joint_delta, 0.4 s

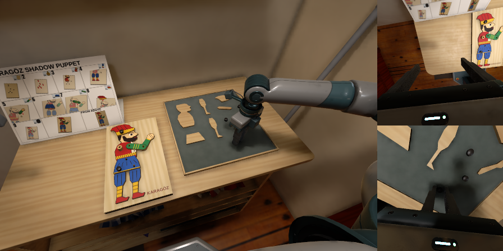R joints 70 63 -84 122 76 -84 34, 484 -336 23, 0 0 -100, 42 -91 0, 24. L joints 104 64 -83 107 -78 107 -135, 529 409 296, 0 0 -100, 0 -100 0, 128. Torso joints 631. Base. Head -16 49. Camera 130 -21 603, 63 -18 -75, -28 -96 0

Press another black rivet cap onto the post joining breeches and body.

R500499500498500500499476 B500500500
